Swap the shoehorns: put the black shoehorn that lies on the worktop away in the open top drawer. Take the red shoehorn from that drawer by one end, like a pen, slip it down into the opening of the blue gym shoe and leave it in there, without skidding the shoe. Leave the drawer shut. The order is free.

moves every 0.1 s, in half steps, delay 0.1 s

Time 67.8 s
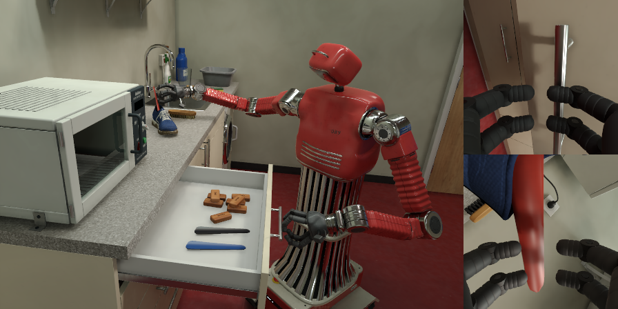C521 R408588671412501453536436432037t518472631i518525630m482525630r482475631e539607707 L550660485412540525461408512012t519513630i518486631m482485631r482514631e676657498

R520486520i500510508m500509508r500490508 L413496514500494503500
R527482527i500506506r500494506 L413496514
R532478526 L415496513501496502500t499503502
R541472522 L415498513501494502500
R552466514 L413498514e417508521
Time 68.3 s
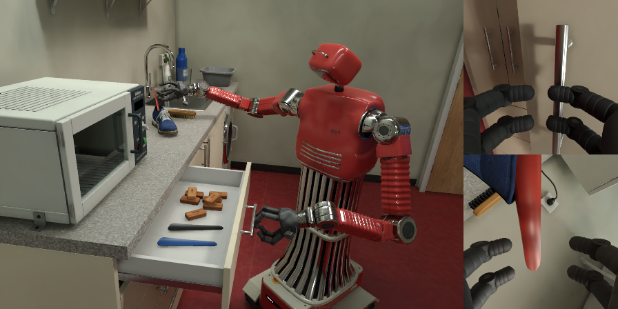C521 R413585676412501453536436432060t518462639i518538639m482538638r482461639e543608708 L527660488410539522463408509013t518514631i518486631m482485631r482514631e655662499

R565456507 L413498514500496503500
R576448502 L413496514500494503500t500502501
R576450499 L413496514
R568456498 L415496513500496503500
R549466499 L415498513500494503500
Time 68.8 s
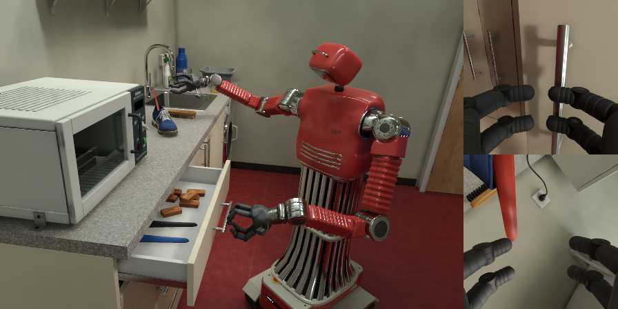C521 R430574677412501453536436432060t518462639i518538639m482538639r482461639e556607713 L504660491409537518464407507013t518514631i518486631m482485631r482514631e633662503

R532476499 L415498513
R514488499 L413498514501496502500t501502501
L415498513501494502500
R500498500 L419500512
L427498512498496501500
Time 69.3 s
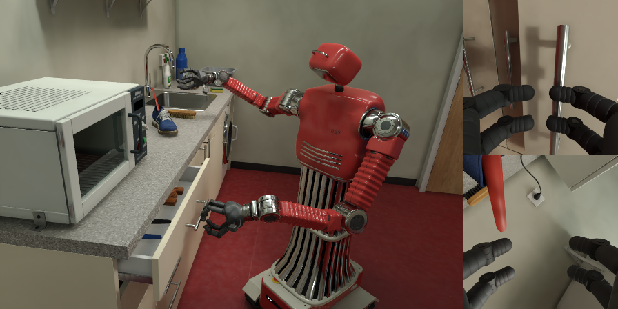C521 R438569677412501453536436432060t518462639i518538639m482538639r482461639e561607714 L479659495407535514466406505014t519516631i518486631m482485631r482514631e610655507

L441498508t500501500
L453498507t499500500
L459498505t500499500
L460496507t500498500
L460498507
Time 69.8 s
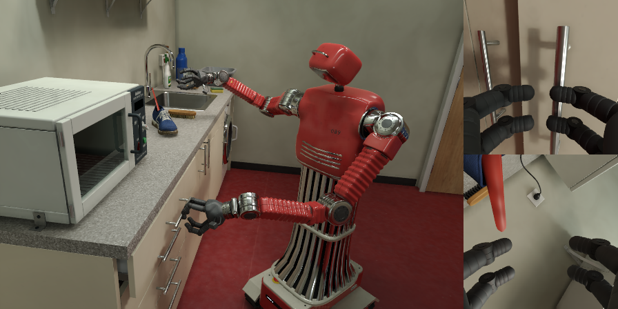C521 R438569677412501453536436432060t518462639i518538639m482538639r482461639e561607714 L466659496407534513466406505014t518516631i518486631m482485631r482514631e600649508

L459498505
L462498506
L469498505
L482496503
hold
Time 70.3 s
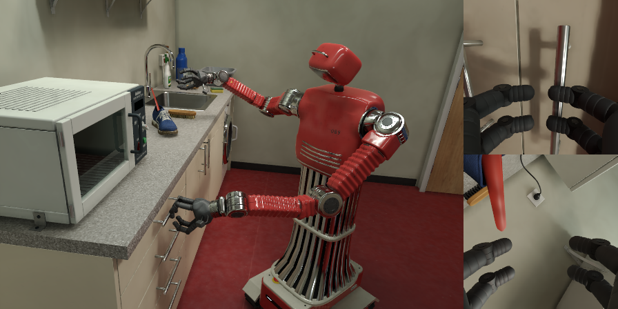C521 R437569677412501453536436432060t518462639i518538639m482538639r482461639e561607714 L456659498407534513466406505012t519513630i518486631m482485631r482513630e591642509

Lt500502502
Lt500503502r500503502
Lt500504503
Lr500504503
R498500501 Lt500504503r500504503
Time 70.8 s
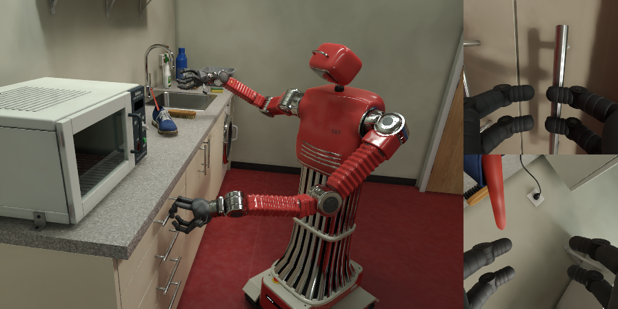C521 R438569677412501453536436432060t518462639i518538639m482538639r482461639e561607714 L456659498407534513467406505011t519513629i518486631m482485631r482513629e591642509

Lt500505503r500504503
R498500501 L496498501t500505504r500505504
hold
Lt500505504
Lr500505504
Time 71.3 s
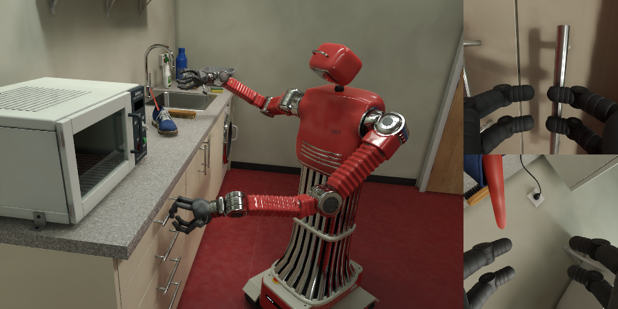C521 R438569677412501453536436432060t518462639i518538639m482538639r482461639e561607714 L456660498407534513467406505012t518514630i518486631m482485631r482514630e591642509

hold
Lt500505504
hold
Lr500505504
Lt500505504
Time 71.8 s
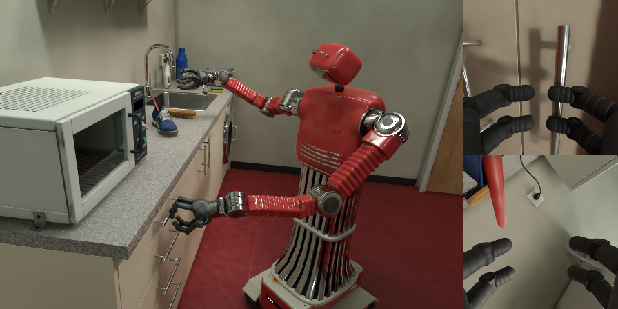C521 R438569677412501453536436432060t518462639i518538639m482538639r482461639e561607714 L456660498407534513467406505012t518514630i518486631m482485631r482514630e591642509

hold
Lt500506504r500505503
hold
Lr500506503
hold
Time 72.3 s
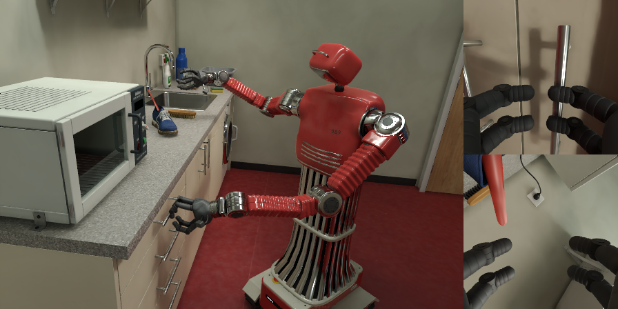C521 R438569677412501453536436432060t518462639i518538639m482538639r482461639e561607714 L456660498407534513467406505013t518514630i518486631m482485631r482514631e591642509

hold
Lt499506504
hold
hold
hold
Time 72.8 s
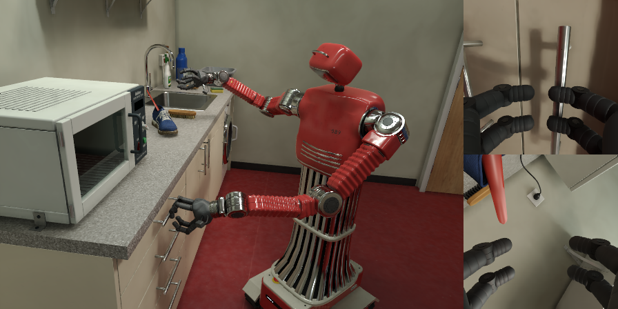C521 R438569677412501453536436432060t518462639i518538639m482538639r482461639e561607714 L456660498407534513467406505013t518515630i518486631m482485631r482515631e591642509

hold
hold
Lt500505504
hold
L500494503
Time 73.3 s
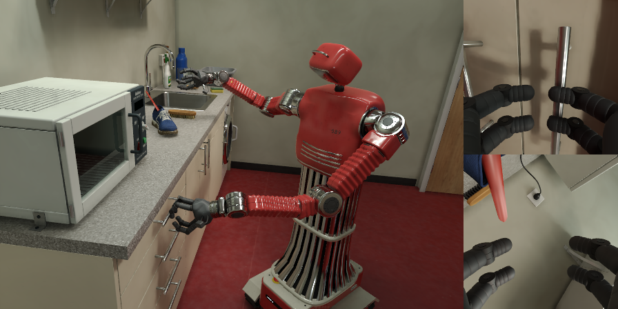C521 R438569677412501453536436432060t518462639i518538639m482538639r482461639e561607714 L456660497407534513467406505013t518515630i518486631m482485631r482515631e591642509

L513494501t501505504
L533494498t501509503i500496500m500496500r500508503e528528504
L559496492t501509500i500493500m500493500r500507500
L578488488t500507497i500490500m500490500r500506498
L585474487t499506497i500489500m500489500r500507497
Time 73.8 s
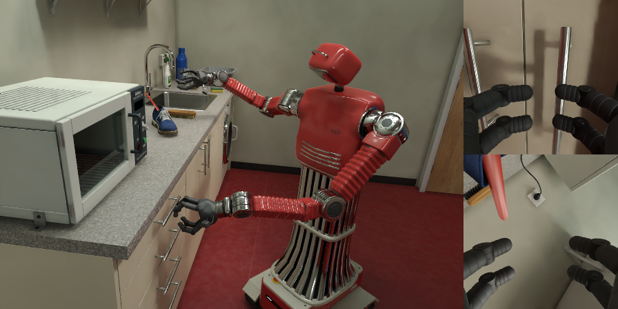C521 R437569677412501453536436432060t518462639i518538639m482538639r482461639e561607714 L463659497407534513466406505025t519523634i518483631m482482631r482522634e597648509

L582464490t499506499i500489500m500489500r500507498
L570460491501500502500m500493500
L557462493t500502500
L541472495t500500499
L523482498
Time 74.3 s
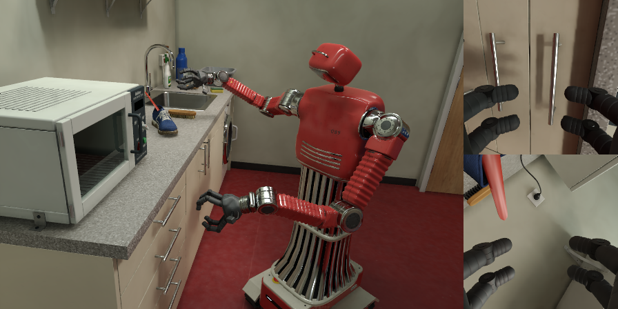C521 R437569677412501453536436432060t518462639i518538639m482538639r482461639e561607714 L482652494407534512467406505046t518531632i518469631m482470631r482531631e613657507

R500498500
hold
hold
hold
hold
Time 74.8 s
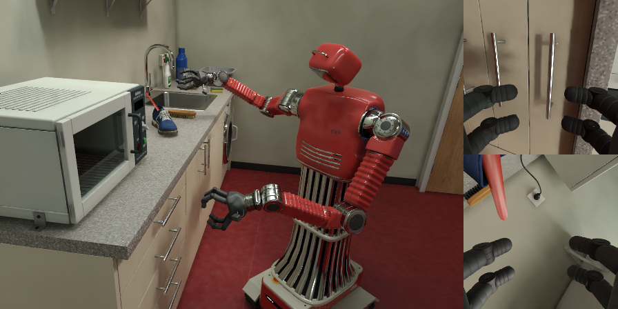C521 R437569677412501453536436432060t518462639i518538639m482538639r482461639e561607714 L485650494407534513467406505046t518531631i518469631m482469631r482531631e614657507

hold
hold
hold
hold
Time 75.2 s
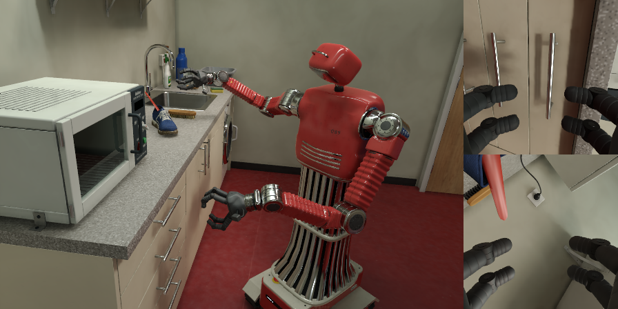C521 R437569677412501453536436432060t518462639i518538639m482538639r482461639e561607714 L485650494407534513467406505046t518531631i518469631m482469631r482531631e614657507

hold
hold
hold
hold
hold
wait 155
done
